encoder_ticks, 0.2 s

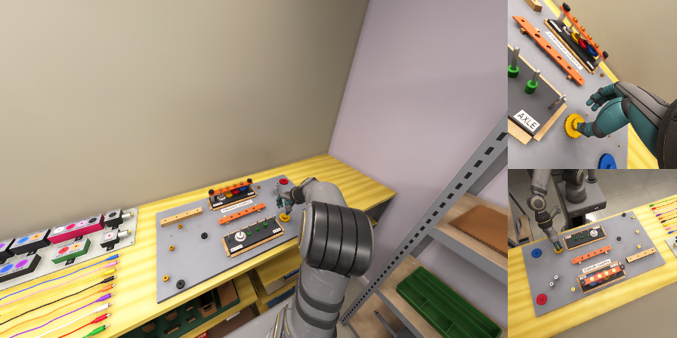R joints 45 8 4 115 42 36 -72, 429 -211 80, 0 0 -100, 100 2 0, 34, tips 13 16 105, 20 63 106, 5 63 105. Torso joints 508. Base. Camera 20 121 625, 76 -35 -55, -42 -91 0
2557,2135,2098,3360,2531,2455,1225,34,13,16,105,20,63,106,5,63,105,508,0,0,2048

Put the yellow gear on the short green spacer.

2568,2167,2097,3357,2559,2439,1179,34,13,16,105,20,63,106,5,63,105,508,0,0,2048
